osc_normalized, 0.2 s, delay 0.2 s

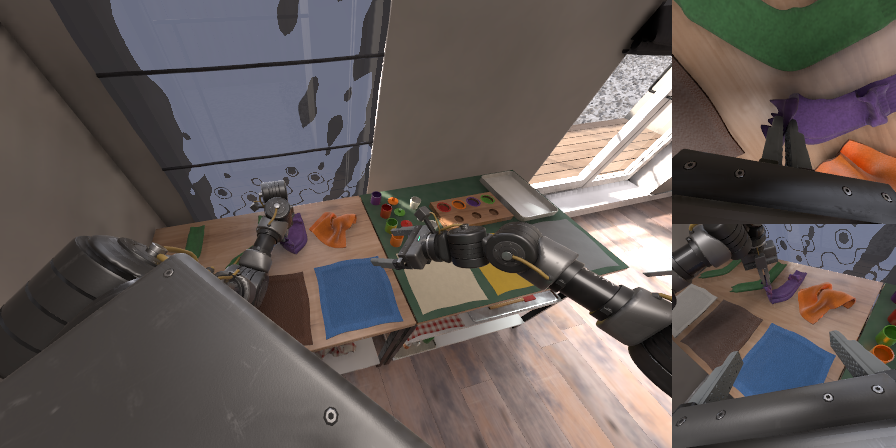R 510 147 969, 0 79 -62, 100 0 0, 110. L 461 519 794, -6 -1 -100, 99 12 -6, 5. Base. Head 34 49. Camera 115 44 1500, 54 37 -75, 56 -83 0

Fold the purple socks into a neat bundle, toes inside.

[0.000, 0.000, 0.000, 0.000, 0.000, 0.000, -1.00, 0.076, 0.008, -0.020, 0.001, 0.037, 0.066, 0.95, 0.000, 0.000, 0.000, 0.000, 0.000]
